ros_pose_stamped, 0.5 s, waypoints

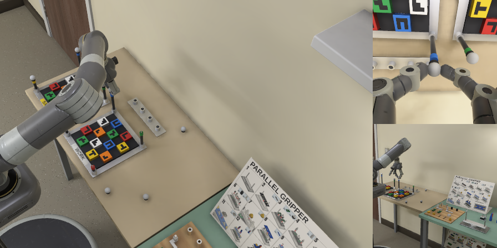R 616 164 171, 18 4 -98, 8 99 6, 16, tips 0 -22 176, 30 117 164, 0 17 177, -30 111 168. Base. Camera 18 -880 1476, 43 43 -79, 75 -66 5
pose: {position: {x: 0.6156, y: 0.1638, z: 0.1714}, orientation: {x: 0.045, y: 0.995, z: 0.025, w: 0.090}}
gripper: {position: 0.0158}
thumb: {thumb_x: 0.0000, thumb_y: -0.0217, thumb_z: 0.1755}
index: {index_x: 0.0303, index_y: 0.1166, index_z: 0.1638}
middle: {middle_x: 0.0000, middle_y: 0.0175, middle_z: 0.1775}
ring: {ring_x: -0.0303, ring_y: 0.1106, ring_z: 0.1677}
base: {forward: 0.0000, left: 0.0000, turn_left: 0.000}

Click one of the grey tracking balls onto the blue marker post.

pose: {position: {x: 0.6185, y: 0.1640, z: 0.1594}, orientation: {x: 0.044, y: 0.995, z: 0.020, w: 0.088}}
gripper: {position: 0.0008}
thumb: {thumb_x: 0.0000, thumb_y: 0.0015, thumb_z: 0.1656}
index: {index_x: 0.0303, index_y: 0.1053, index_z: 0.1709}
middle: {middle_x: 0.0000, middle_y: -0.0176, middle_z: 0.1597}
ring: {ring_x: -0.0303, ring_y: 0.0986, ring_z: 0.1752}
base: {forward: 0.0003, left: 0.0000, turn_left: 0.000}
